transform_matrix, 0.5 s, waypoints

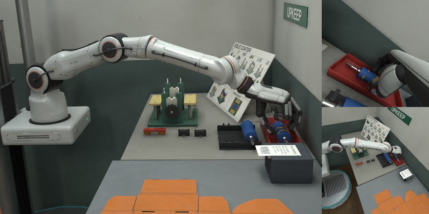R 964 -204 43, 25 0 -97, 97 -4 25, 45, tips 22 34 176, 34 100 178, 9 100 178, -14 58 88, -31 57 78. Base. Camera 669 -1569 532, -9 96 -28, 100 8 -5
matrix: 0.044 0.967 0.252 0.964 0.999 -0.044 -0.005 -0.204 0.006 0.252 -0.968 0.043; gripper: 0.045; thumb: 0.022 0.034 0.176; index: 0.034 0.100 0.178; middle: 0.009 0.100 0.178; ring: -0.014 0.058 0.088; little: -0.031 0.057 0.078
base: 0.000 0.000 0.000

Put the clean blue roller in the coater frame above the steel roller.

matrix: 0.044 0.980 0.192 0.942 0.999 -0.043 -0.007 -0.203 0.002 0.192 -0.981 0.082; gripper: 0.053; thumb: 0.021 0.029 0.176; index: 0.034 0.103 0.178; middle: 0.009 0.104 0.178; ring: -0.014 0.058 0.093; little: -0.030 0.056 0.083
